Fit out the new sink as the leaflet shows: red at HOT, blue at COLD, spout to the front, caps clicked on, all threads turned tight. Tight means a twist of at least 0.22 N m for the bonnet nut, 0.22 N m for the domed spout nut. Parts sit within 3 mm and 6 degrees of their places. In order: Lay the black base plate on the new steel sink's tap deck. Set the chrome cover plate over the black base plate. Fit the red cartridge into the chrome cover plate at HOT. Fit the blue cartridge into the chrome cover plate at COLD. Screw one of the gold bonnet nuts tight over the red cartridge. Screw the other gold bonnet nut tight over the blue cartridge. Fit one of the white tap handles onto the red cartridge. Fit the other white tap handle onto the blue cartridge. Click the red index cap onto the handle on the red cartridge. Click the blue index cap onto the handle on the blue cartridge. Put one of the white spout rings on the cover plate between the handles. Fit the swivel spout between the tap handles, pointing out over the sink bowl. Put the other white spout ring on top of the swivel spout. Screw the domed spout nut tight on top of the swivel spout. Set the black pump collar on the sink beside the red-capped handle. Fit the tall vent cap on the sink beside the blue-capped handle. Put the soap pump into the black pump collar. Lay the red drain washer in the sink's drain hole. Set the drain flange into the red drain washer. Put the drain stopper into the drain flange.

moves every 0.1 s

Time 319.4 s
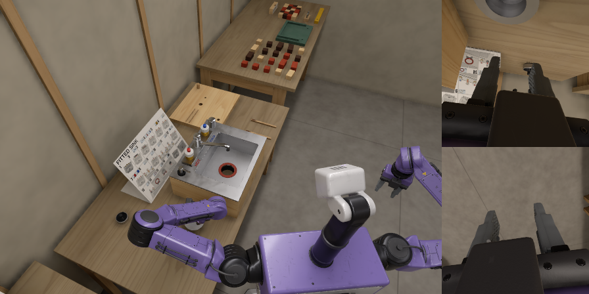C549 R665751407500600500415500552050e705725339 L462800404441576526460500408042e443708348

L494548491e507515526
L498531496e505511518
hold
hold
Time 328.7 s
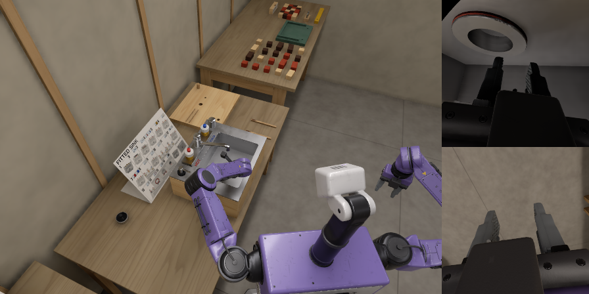C549 R665751407500600500415500552050e705725339 L502803473458575551423500436034e482716392

L524443476e493462488
L519438473e491458484
L512435473e487458480
L506434473e485459476
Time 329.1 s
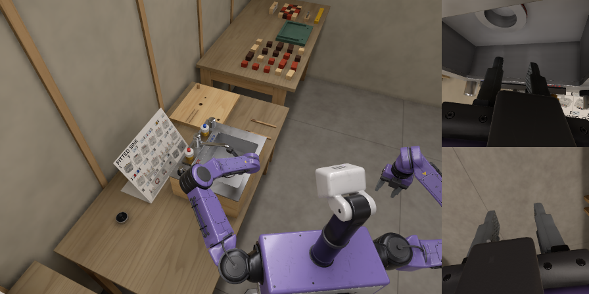C549 R665752407500600500415500552050e705725339 L508786466458575551423501436034e479703387

L501437479e486465477
L498443485e488471478
L490454489e487479480
L479466490e481486479
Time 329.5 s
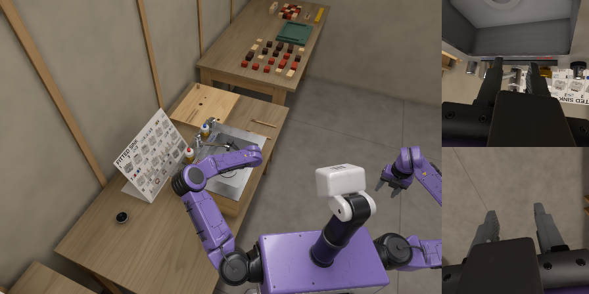C549 R665752407500600500415500552050e705725339 L507766460458575551423500436034e474693380

L462479486500498501500e470494474
L446489483500497501500e461501468
L435498479500496501500e455509463
L431504478500496500500
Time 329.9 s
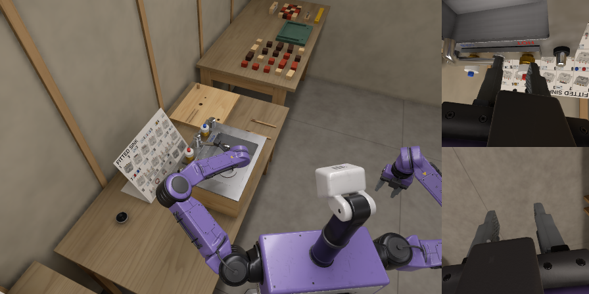C549 R665752407500600500415500552050e705725339 L491762454456575550425500434034e463692370

L430508477500496501500
L431512477
L431514477501497501500e460531455
L432515477501497501500e463536453
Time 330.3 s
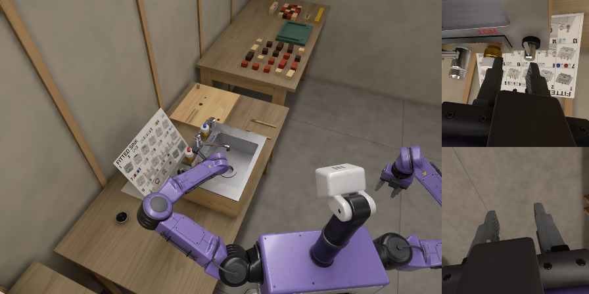C549 R665751407500600500415500552050e705725339 L469766447454574549427500432034e449699356

L431516477501496501500e467540452
L431517477500496501500
L432518478500496501500
L432519478500496501500
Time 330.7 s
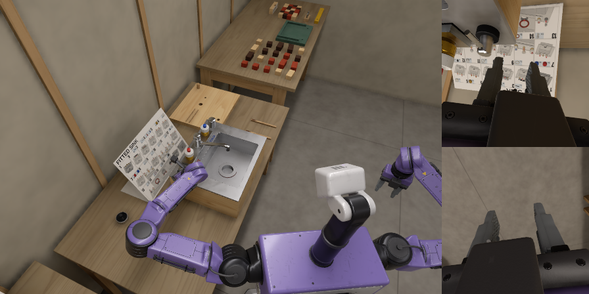C549 R665751407500600500415500552050e705725339 L447771439452574547430500429034e440712340

L433519478501497501500
L432520477501497501500
L433522477501497501500
L433523478501496501500
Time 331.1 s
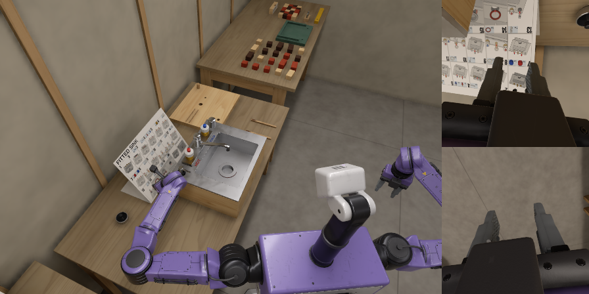C549 R665751407500600500415500552050e705725339 L425778432450573546432500427034e437728326

L434524478
L434525478501497502497
L435527478501497502500
L435529479501496502500
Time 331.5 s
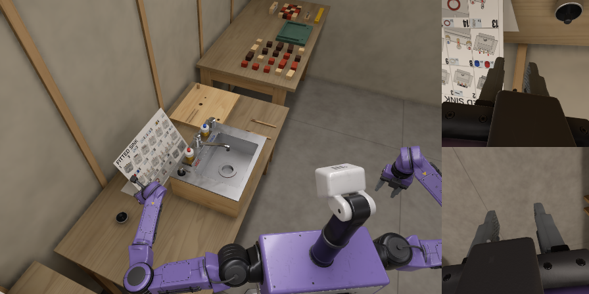C549 R665751407500600500415500552050e705725339 L404786425448572545435500424031e439739317

L437533479
L440537480501497501500
L445543482
L452547485501498501500
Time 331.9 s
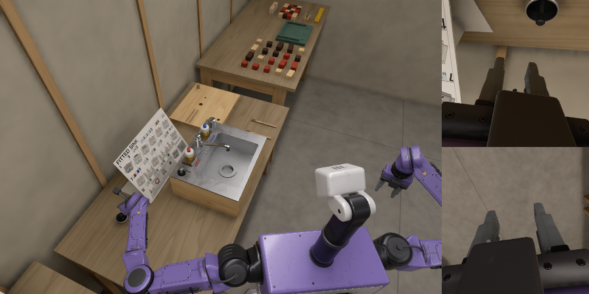C549 R665751407500600500415500552050e705725339 L385799418446572544437500422031e439740316

L465546489
L478540493
L489526496
L495513498500499500500
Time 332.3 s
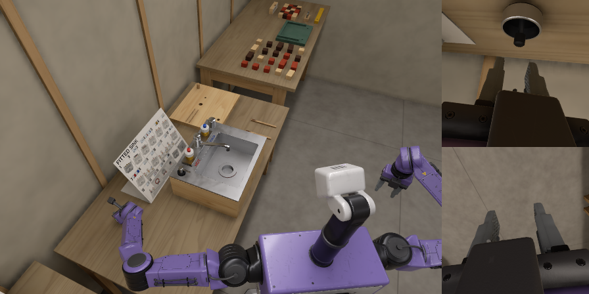C549 R665751407500600500415500552050e705725339 L378811416445571544438500422031e437733323

hold
hold
hold
hold
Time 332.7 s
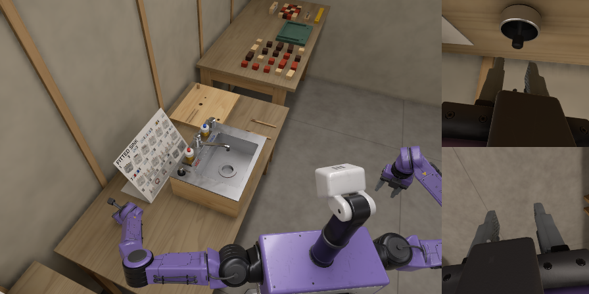C549 R665751407500600500415500552050e705725339 L378811416445571543438500421031e437731325

L499510500
L499519500
L499527501
L501528502
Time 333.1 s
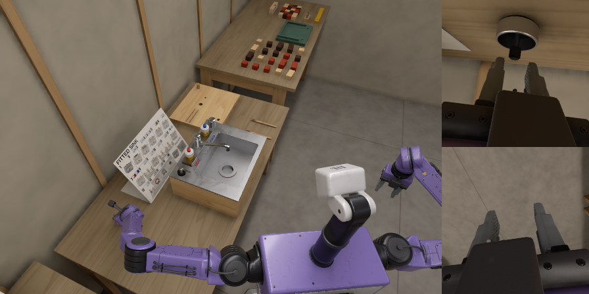C549 R665751407500600500415500552050e705725339 L377817416445571543438500421031e437725333

L502521502
L502512501
hold
hold
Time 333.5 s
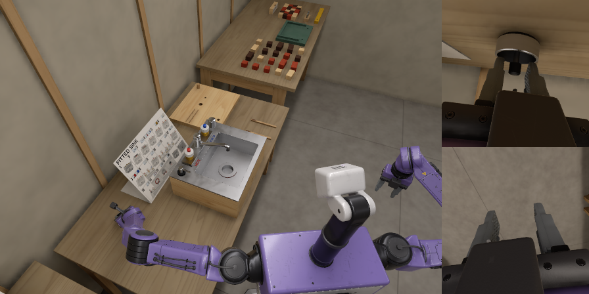C549 R665751407500600500415500552050e705725339 L378821416445571543438500421031e438725339

hold
L500500500500500500469
hold
hold
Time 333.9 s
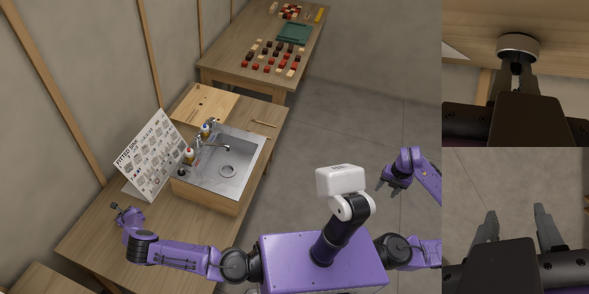C549 R665751407500600500415500552050e705725339 L378821416445571543438500421014e438725339

hold
L500497500
L500484500
L500468499500500501500e494508463
L504459501e498534441
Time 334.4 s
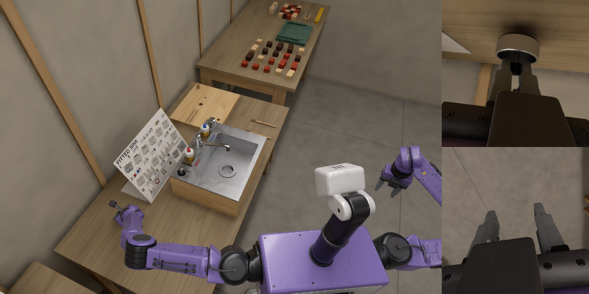C549 R665752407500600499415500552050e705724339 L377815416444571543438499421014e437724335

L509457503500501499500e501551441
L513458505500503499500
L517453508500504499500
L522445508499504500500
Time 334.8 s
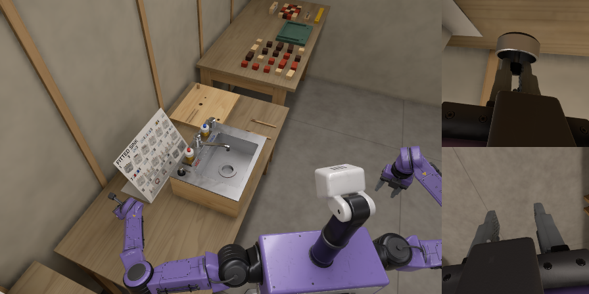C549 R665751407500600500415500552050e705725339 L381801418446572545436500423014e438738318

L530439511499505500500
L539439513498506499500
L546444516498508499500
L553450519498509499500e499496503
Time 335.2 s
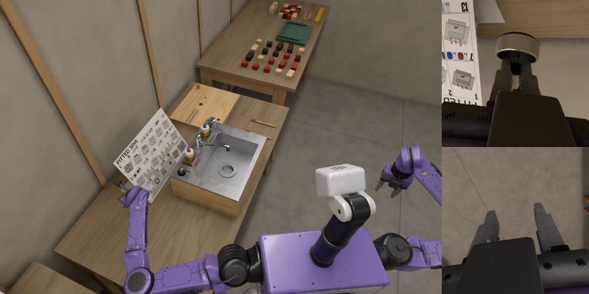C549 R665751407500600500415500552050e705725339 L394783422450573547431500428014e439741314

L558456521498510499500e498494506
L562461523499510499500
L565467524499511499500
L567471525499511498500
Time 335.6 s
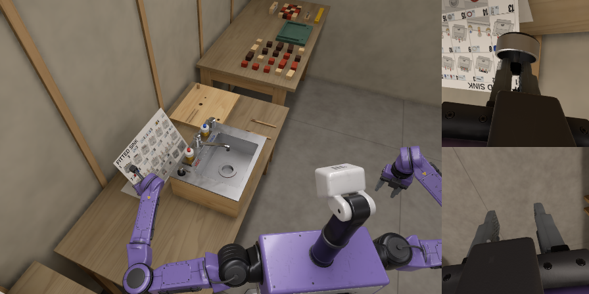C549 R665751407500600500415500552050e705725339 L413771430456574551423499436014e438738317

L569475525499512498500
L570479526499512499500
L571483526499512499500
L572486526499512499500
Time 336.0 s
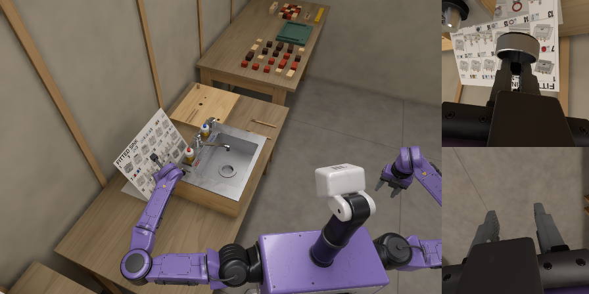C549 R665751407500600500415500552050e705725339 L435764438464575556416499446014e437728325

L572487525500513499500
L572489525500513499500
L572490525501513499500
L573491526501513500500
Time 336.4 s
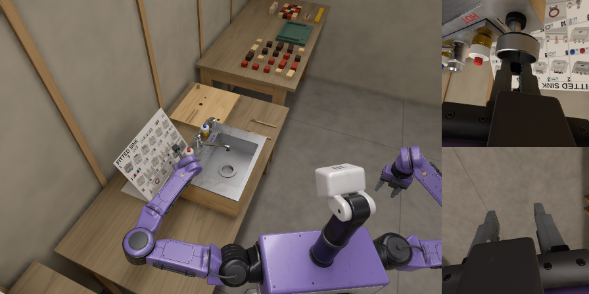C549 R665751407500600500415500552050e705725339 L458760447472575560409500458014e438715336

L573491526501513500500
L573492527502513500500
L573494526502512500500e526469544
L574495526502512500500e528474544
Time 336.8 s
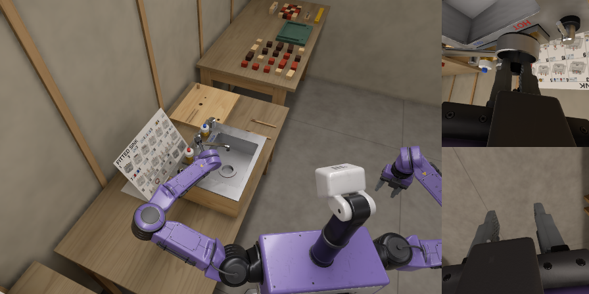C549 R665752407500600500415500552050e705725339 L481758456480574564404500471014e445703349

L574498526502513500500
L573500526503513500500
L566506524503512500500
L554513520503509500500
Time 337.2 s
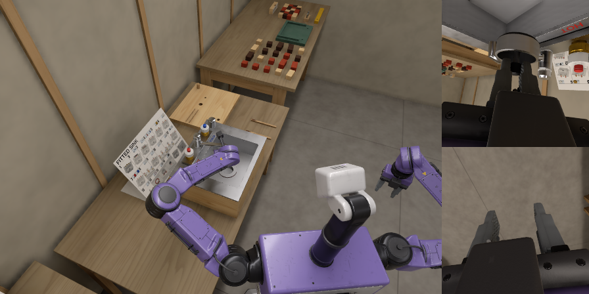C549 R665752407500600500415500552050e705724339 L503758464488572568401499484014e455696364

L538523513502507500500e519505527
L521535507
L509544503501502499500
L502551501
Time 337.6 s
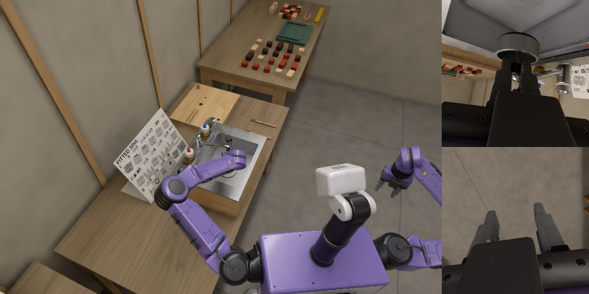C549 R665751407500600500415500552050e705724339 L510769467491572569401500488014e460698372

L500553500e503524515
L499554500e504525515
L500550506e506526516
L499546514
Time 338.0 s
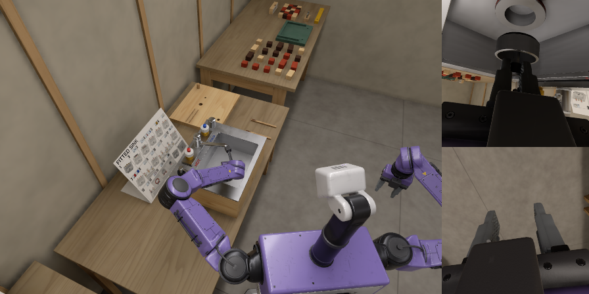C549 R665751407500600500415500552050e705724339 L510786468492571569401500488014e462705377

L498540521
L497534525
L498524521
hold
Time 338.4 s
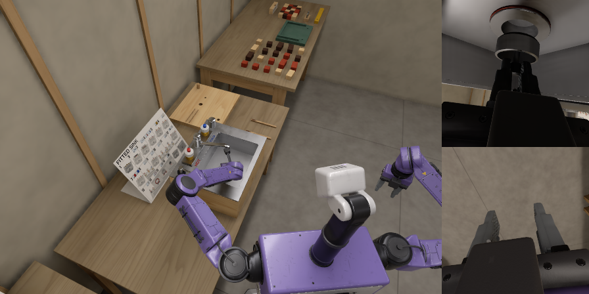C549 R665752407500600500415500552050e705725339 L509797475492572569401500488014e467712383

L499505505
hold
hold
hold
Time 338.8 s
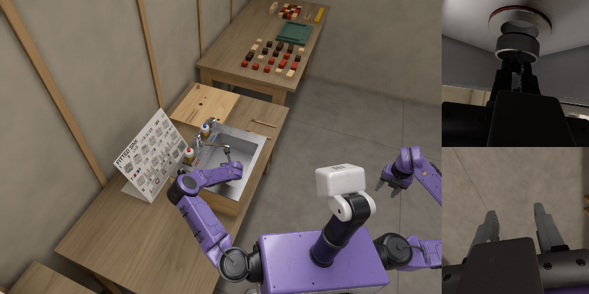C549 R665751407500600500415500552050e705725339 L509797475492571570401500488014e467713383

L499504506
L499508512
L498510515
L499510514
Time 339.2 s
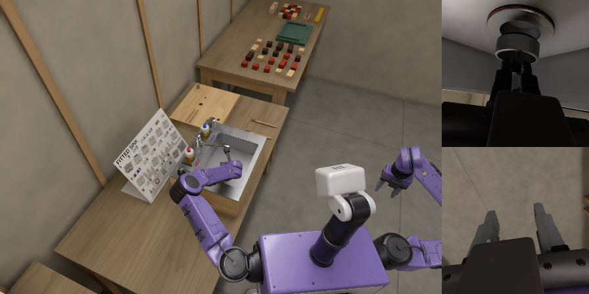C549 R665751407500600500415500552050e705725339 L509799479492571569401500488014e469714385

L499509510
L499508505
L499507502
L500506500
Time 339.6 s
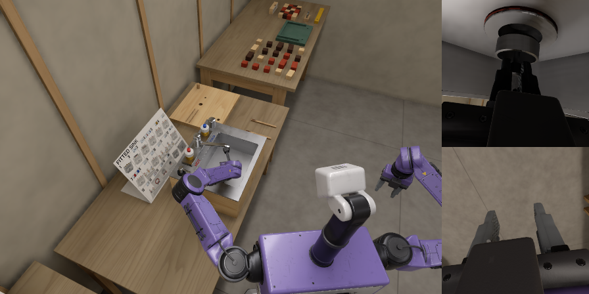C549 R665751407500600500415500552050e705725339 L508802481492571570401500488014e471716387

L500506500e499506500
L500506500
L499507500
L500508500
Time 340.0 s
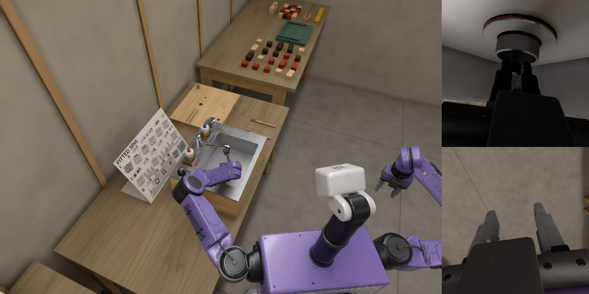C549 R665751407500600500415500552050e705725339 L508804481492571570401500488014e471718387

L500514500
L500521499
L500520499
L500515500
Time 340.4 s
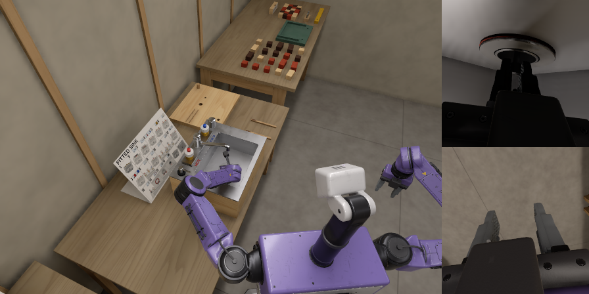C549 R665751407500600500415500552050e705725339 L508810481492571569401500488014e472721388

hold
hold
hold
hold
L500501500500500500516
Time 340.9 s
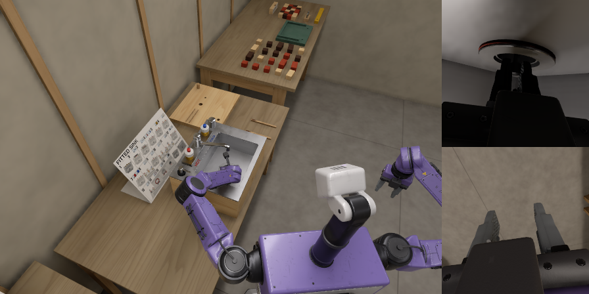C549 R665751407500600500415500552050e705725339 L508811481492571570401500488014e473722388

hold
hold
hold
L500497499
L500486496
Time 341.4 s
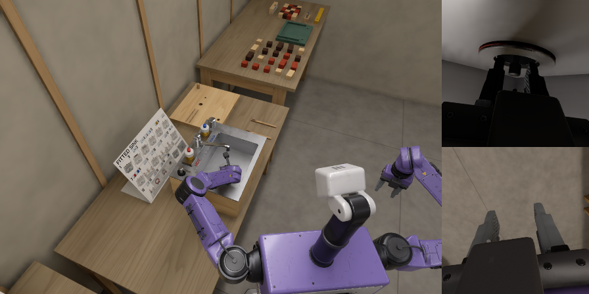C549 R665751407500600500415500552050e705725339 L509811481492571570401500488030e473722388

L501472491e488483491
L502457482e481475485
L503449473
L503447467
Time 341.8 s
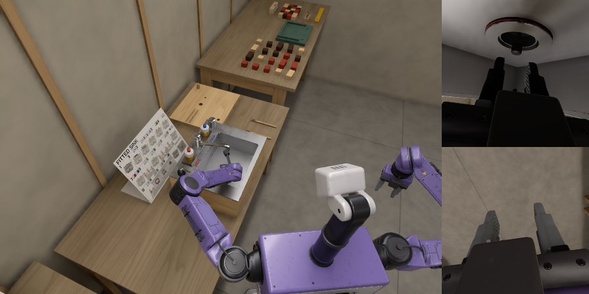C549 R665752407500600500415500552050e705725339 L509800476492571570401500488030e468715384

L503448466
L503447474e482471476
L502444484
L501443493
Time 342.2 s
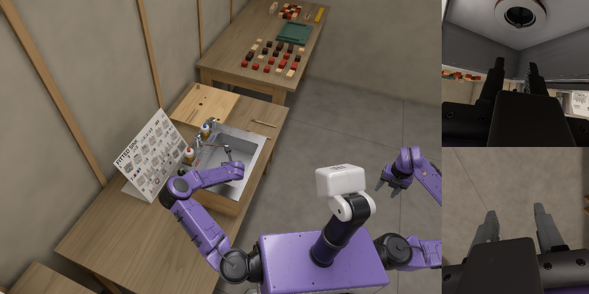C549 R665751407500600500415500552050e705725339 L510783467492571570401500488030e462706376

L499444498
L494454499498500500500e494481484
L485464498497500500500e490488482
L468473496494500499500e482496477
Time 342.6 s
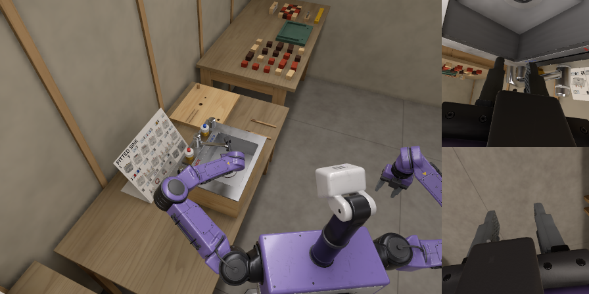C549 R665752407500600500415500552050e705725339 L509768466492572569401500489030e459699371

L452478494492500499503e476501471
L439483492490500499500e473505467
L433486489489500499500e474509467
L431488487488500499500e476512468
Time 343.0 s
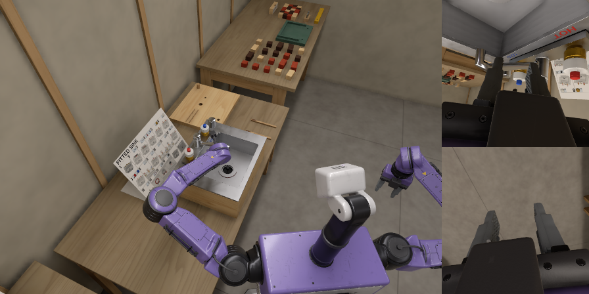C549 R665751407500600500415500552050e705725339 L492761464493578562401500488033e452699361

L432488485487500499504e479512470
L432488480486500499500e482512473
L434487475485500498503e485510474
L438486466484499498500e486510473
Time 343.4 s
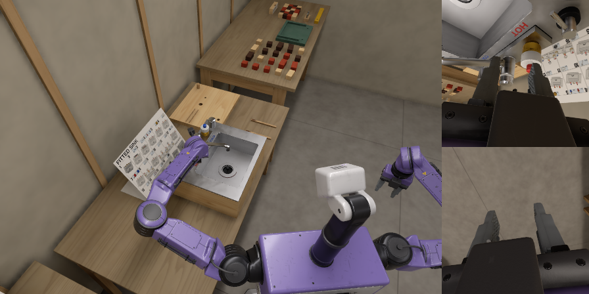C549 R665751407500600500415500552050e705724339 L470757458494586550401500489040e445703351

L445485457483499498500
L456484447483500499500
L468484438482500499504
L484484432483500499500
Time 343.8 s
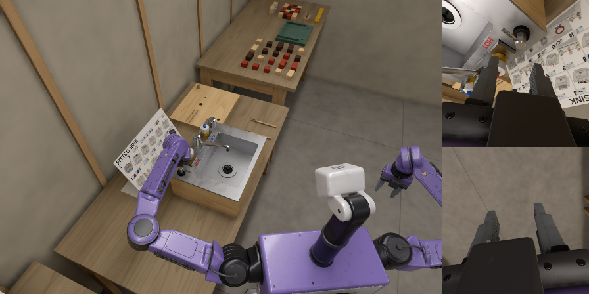C549 R665751407500600500415500552050e705725339 L455752442497594534401501488044e441707341

L497485429484500499500
L509487428485500499500
L517489429486500500504
L521491429486500500500
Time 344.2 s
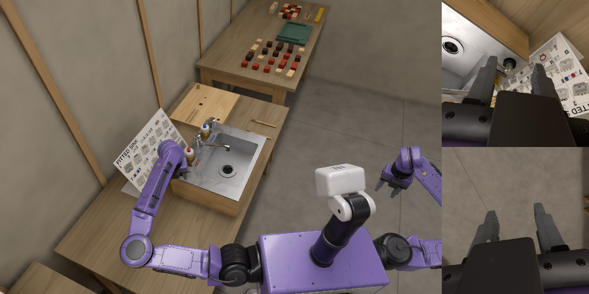C549 R665751407500600500415500552050e705725339 L456748420499598519401501489048e438716330

L522494429486500500500
Re500501500 L521499432487499500500e498534480
L519505437488499500500e500529480
Re500500500 L514513452490499500500e500522479
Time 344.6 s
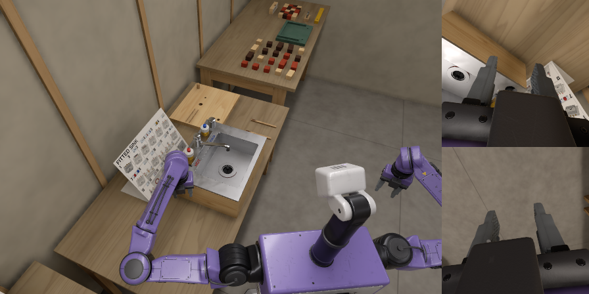C549 R665751407500600500415500552050e705725339 L463747398500600506401501489048e437728323

L509517467
L504514483
hold
hold
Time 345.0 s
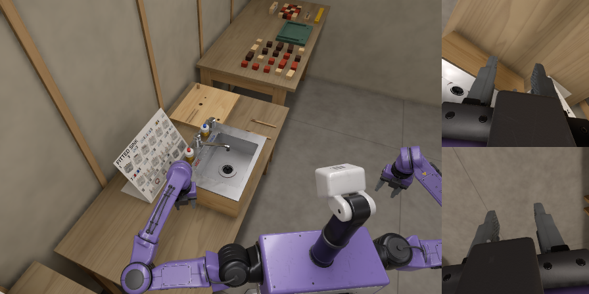C549 R665751407500600500415500552050e705725339 L466751390500600501401500488048e438733319

hold
L501501499499500500500
hold
L500500500
hold
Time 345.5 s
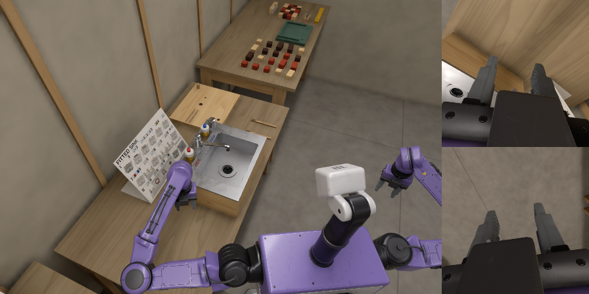C549 R665751407500600500415500552050e705725339 L466752389500600500401500488048e438733319

hold
L500500500
hold
hold
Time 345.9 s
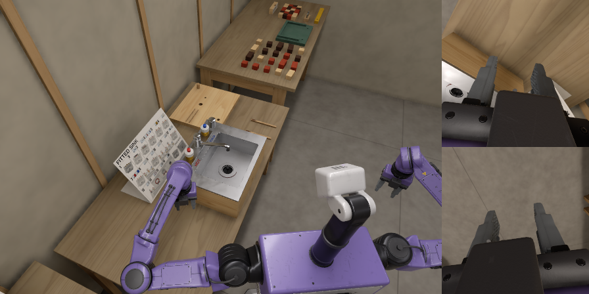C549 R665751407500600500415500552050e705725339 L466752389500600500401500488048e437733319

hold
hold
hold
hold
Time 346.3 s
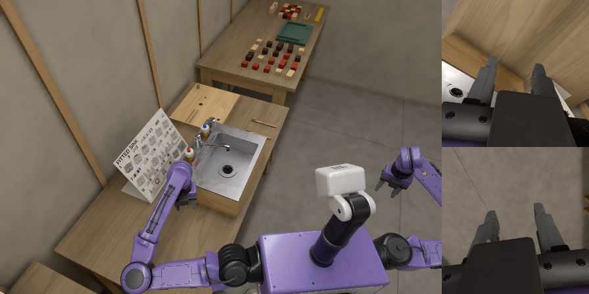C549 R665751407500600500415500552050e705725339 L466752389500600500401500488048e437733319

done
